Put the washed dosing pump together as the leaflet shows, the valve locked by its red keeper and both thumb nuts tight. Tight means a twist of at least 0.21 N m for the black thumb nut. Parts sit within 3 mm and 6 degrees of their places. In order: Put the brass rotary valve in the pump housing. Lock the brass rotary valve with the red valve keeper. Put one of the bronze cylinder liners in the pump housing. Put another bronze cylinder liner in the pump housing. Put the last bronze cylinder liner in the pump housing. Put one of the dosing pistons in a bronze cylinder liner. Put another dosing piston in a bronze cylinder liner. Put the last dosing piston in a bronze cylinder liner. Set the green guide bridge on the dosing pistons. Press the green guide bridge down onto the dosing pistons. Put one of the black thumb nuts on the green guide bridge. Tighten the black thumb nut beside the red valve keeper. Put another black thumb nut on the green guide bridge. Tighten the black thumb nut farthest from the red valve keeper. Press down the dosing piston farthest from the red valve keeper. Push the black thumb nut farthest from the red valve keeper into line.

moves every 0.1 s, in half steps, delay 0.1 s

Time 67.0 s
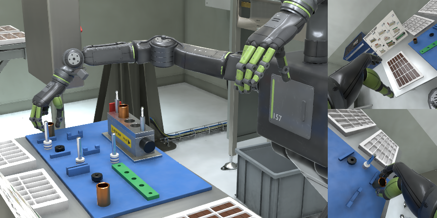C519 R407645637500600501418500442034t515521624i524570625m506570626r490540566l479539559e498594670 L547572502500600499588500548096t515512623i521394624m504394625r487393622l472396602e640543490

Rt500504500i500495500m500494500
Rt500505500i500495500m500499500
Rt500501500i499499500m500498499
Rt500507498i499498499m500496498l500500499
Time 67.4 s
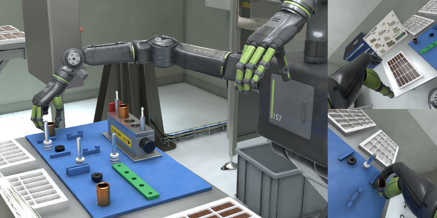C519 R407645637500600501418500442027t515523625i524565626m506565626r490540566l479539559e498594670 L547572502500600499588500548096t515512623i521394624m504394625r487393622l472396602e640543490

Rt501512497i499495498m500493497r500500497l501500497
Rt501511498m500494498
Rm500494498r500500497
R504492499t500510498r500500497l501501497
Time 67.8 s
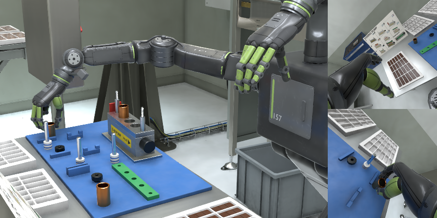C519 R407645637500600501418500442025t515525624i524564625m506565625r490540563l479539557e498594670 L547572502500600499588500548096t515512623i521394624m504394625r487393622l472396602e640543490

R506474498
R513452496r500500497
R544440487500504500500t500511497m500494498r500500497l500500498
R576438482500506500500t501513497i499494499m500493498l500500498
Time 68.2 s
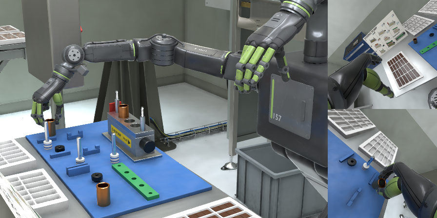C519 R408640637500600501418500442025t515525624i524564625m506565625r490540561l480540554e499592671 L547572502500600499588500548096t515512623i521394624m504394625r487393622l472396602e640543490

R595438477501506502500t501514496m500492497r500501497l500500498
R603442475500506500500i499493498l500501498
R604444472500508500500m499492497
R604442472500508500500t501514497r499501499
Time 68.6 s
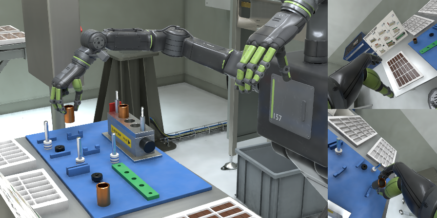C519 R427628632499600500416499446024t515525624i524564626m507565626r491541557l479540552e509589685 L547572502500600499588500548096t515512623i521394624m504394625r487393622l472396602e640543490

R606442470500506500500l500501500
R606444470499506498500e528496525
R606448472499506498500r500502499
R608458471501508498500
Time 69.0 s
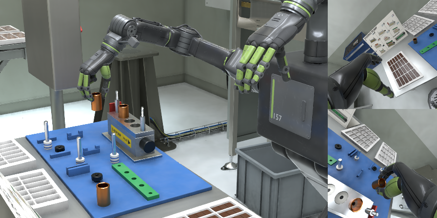C519 R449616625499600499413498450024t515525624i524564625m506565626r490542556l479541551e517589693 L547572502500600499588500548096t515512623i521394624m504394625r487393622l472396602e640543490

R596498472502506499500
R577542478500504500500
R548556486
R519544494
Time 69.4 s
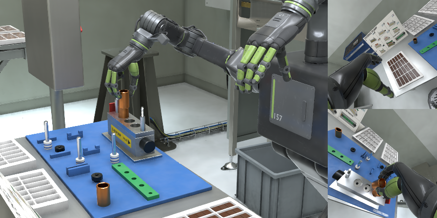C519 R469616619498600499411498454024t515525624i524564625m506565626r490543556l478541551e520592697 L547572502500600499588500548096t515512623i521394624m504394625r487393622l472396602e640543490

R503522497
R499506498499500498500
hold
hold
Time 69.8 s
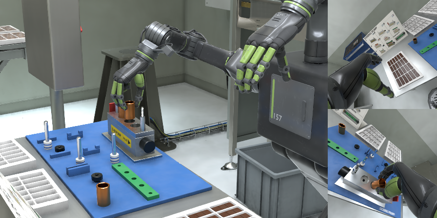C519 R471622619499600499411499454024t516525624i524564625m506565626r490543556l478541551e521595698 L547572502500600499588500548096t515512623i521394624m504394625r487393622l472396602e640543490

hold
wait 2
R499498498
hold
hold
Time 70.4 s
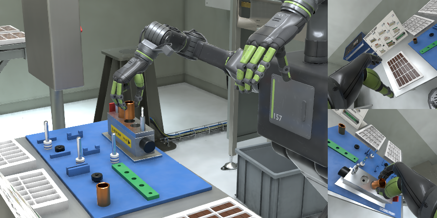C519 R471622618499600499411499454024t516525624i524564625m506565626r490543556l478541551e521595698 L547572502500600499588500548096t515512623i521394624m504394625r487393622l472396602e640543490

hold
R501500498502500499500
R501504496
R501508496502500499500
R501508498
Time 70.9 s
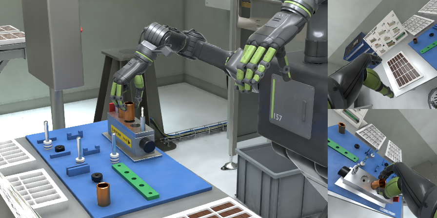C519 R471623618500600500411500454024t516525624i524564625m506565626r490543556l478541551e521594697 L547572502500600499588500548096t515512623i521394624m504394625r487393622l472396602e640543490

R501508498
R501508498
R502508499
R502506499
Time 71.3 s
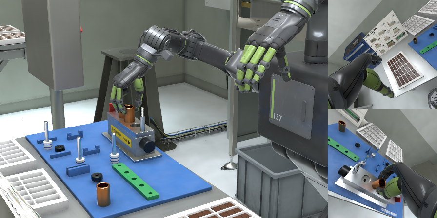C519 R471626618500600500411500454024t516525624i524564625m506565626r490543556l478541551e521595697 L547572502500600499588500548096t515512623i521394624m504394625r487393622l472396602e640543490

R500506500
R500508500
R501508498
R501508498t500514496
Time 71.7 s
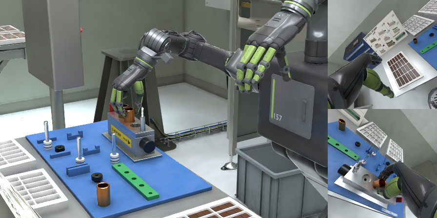C519 R471628618500600500411500454024t516525624i524564625m506565626r490543556l478541551e521596698 L547572502500600499588500548096t515512623i521394624m504394625r487393622l472396602e640543490

hold
R501498498
hold
hold
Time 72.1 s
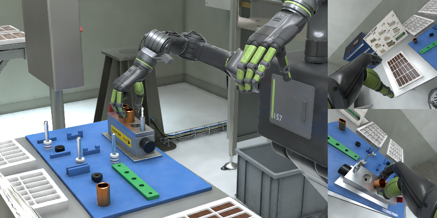C519 R471628618500600500411500454024t515525624i524563625m506564625r490543556l478541551e521596698 L547572502500600499588500548096t515512623i521394624m504394625r487393622l472396602e640543490

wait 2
R500498500
Rt500512498i499495499m500494498
Rt500505499i499498499m500497499
Rt500499500i500501500m500501500
Rt500497500i500503500m500503500
Rt500496500i500505500m500505500
Rt500486500i500517500m500517500r500498503l500499502
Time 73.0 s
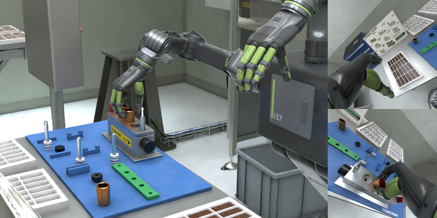C519 R471628618500600500411500454029t515522624i524566625m506566626r490543556l478541551e521596698 L547572502500600499588500548096t515512623i521394624m504394625r487393622l472396602e640543490

Rt500486500i500517500m500517500r500497504l500498505
Rt500491500m500512500r500498507l500499504
Rr500499505l500499502
Rl500500502
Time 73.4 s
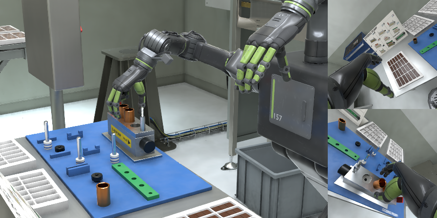C519 R471628618500600500411500454058t515510624i524583625m506583626r490541561l478540555e521596698 L547572502500600499588500548096t515512623i521394624m504394625r487393622l472396602e640543490

Rr500500502
Rr500500502
Rr500500502l501500502
Rr500500502
hold
R502494499l500500501
R501486498
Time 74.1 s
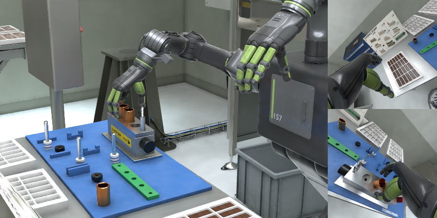C519 R471628618500600500411500454058t515510624i524583625m506583626r490540566l479540558e521596698 L547572502500600499588500548096t515512623i521394624m504394625r487393622l472396602e640543490

R502466491
R500448479502498499500
R495448447502494499500
R491458411500490500500
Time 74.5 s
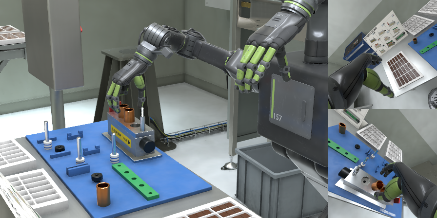C519 R471622616500600500411500454058t515510624i524583625m506583626r490540566l478540559e519592696 L547572502500600499588500548096t515512623i521394624m504394625r487393622l472396602e640543490

R489472389500486500500
R489482382500484500500e453434416
R490500384500486500500
R491516388498486501500
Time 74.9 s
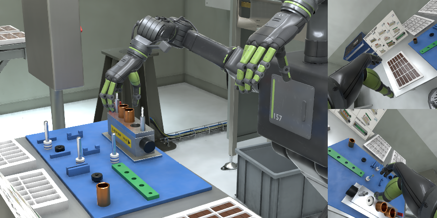C519 R468615594500600501416501445058t515510624i524583625m506583626r490540566l478540559e508578680 L547572502500600499588500548096t515512623i521394624m504394625r487393622l472396602e640543491

R489532389498486501500
R489536391498486501500
R489536391498486501500e469496407
R490536393498486501500e475500405
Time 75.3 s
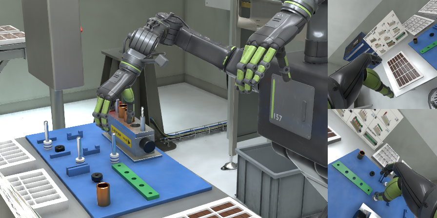C519 R465621570501600501422501437058t515510624i524583625m506583626r490540566l478540559e499574659 L547572502500600499588500548096t515512623i521394624m504394625r487393622l472396602e640543491

R490536393498486501500e478508402
R489536391499486502500
R490534393499488502500
R489534395498488501500
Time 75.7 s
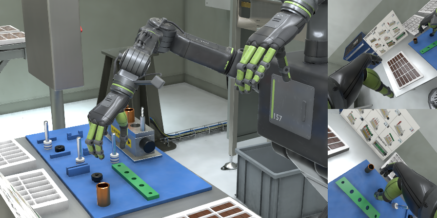C519 R463629546501600501430501429058t515510624i524583625m506583626r490540566l478540559e494575637 L547572502500600499588500548096t515512623i521394624m504394625r487393622l472396602e640543491

R491526419498490501500
R494516452496494501500
R496506480497496503500
hold
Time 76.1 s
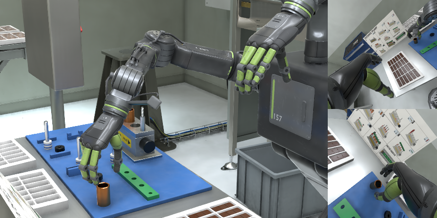C519 R461635528501600501435501424058t515510624i524583625m506583626r490540566l478540559e494581620 L547572501500600499588500548096t515512623i521394624m504394625r487393622l472396602e640543491

hold
hold
hold
hold
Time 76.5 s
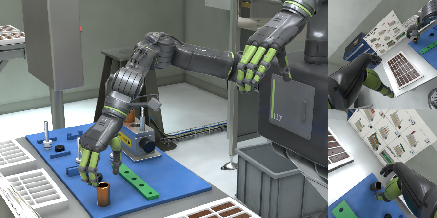C519 R460635527500600500436500424058t515510624i524583625m506583626r490540566l478540559e494581620 L547572502500600499588500548096t515512623i521394624m504394625r487393622l472396602e640543491

hold
hold
R502496506
hold
hold
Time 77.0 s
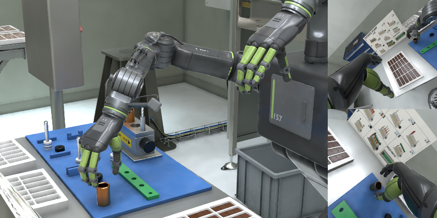C519 R460635527500600500435500424058t515510624i524583625m506583626r490540566l478540559e494581620 L547572502500600499588500548096t515512623i521394624m504394625r487393622l472396602e640543490

hold
R498510507499500498500t500506500i500494500m501495499
R495522510e497506505
R495530510m500495500
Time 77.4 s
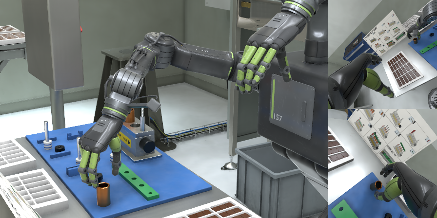C519 R460637528500600500435500424053t515512624i524581625m506581625r490540566l478540559e493582620 L547572502500600499588500548096t515512623i521394624m504394625r487393622l472396602e640543490

R498528507t500504500i500495500m500496500
R501528504t500504500i500495500m500496500
R503522503m500495500
Rt500504500i500496500m500495500
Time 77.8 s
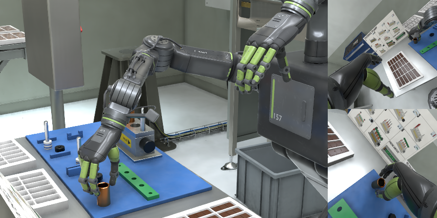C519 R459644529500600500435500424042t515518624i524574625m506575625r490540566l478540559e493584621 L547572502500600499588500548096t515512623i521394624m504394625r487393622l472396602e640543490

R501500502t500504500i500496500m500495500
Rt500504500i500496500m500495500
Rt500504500i500496500m500495500
Rt500504500i500496500m500495500
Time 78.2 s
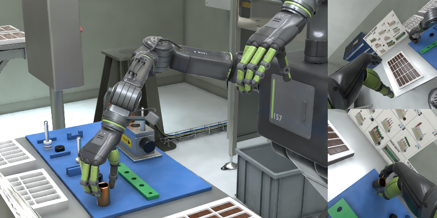C519 R459644529500600500435500424032t515522624i524569625m506569625r490540566l478540559e492585621 L547572502500600499588500548096t515512623i521394624m504394625r487393622l472396602e640543490

Rt500504500i500496500m500498500
Rt500504500i500496500m500501500
Rt500499500i500498500
Rt500505499i499498500m500496499
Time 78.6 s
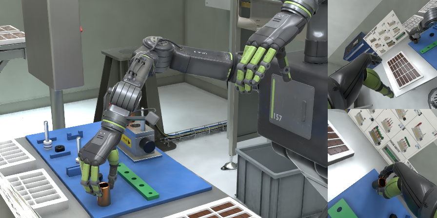C519 R459644529500600500435500424028t515524625i524566625m506568625r490540566l478540559e492585621 L547572502500600499588500548096t515512623i521394624m504394625r487393622l472396602e640543490

Rt501510497i499496498m500494498r500500497l501500498
Rt501509498i499497499m500495499
Rt501509498i499496499r500500497l501500497
R501494504t500510498m500495499r500500497
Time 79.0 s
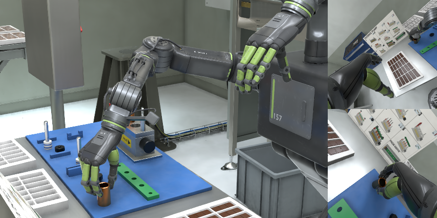C519 R459645529500600500435500424026t515525624i524566625m507567625r490540564l479540557e492585621 L547572502500600499588500548096t515512623i521394624m504394625r487393622l472396602e640543490

R502474506i499495499r500500497l500500498
R504452515500502500500m499494498r500500497l500500498
R511438553500508500500t501511498r500500497l500500498
R518436593500512500500t501512497i499494498m499493497l500501498e506456588
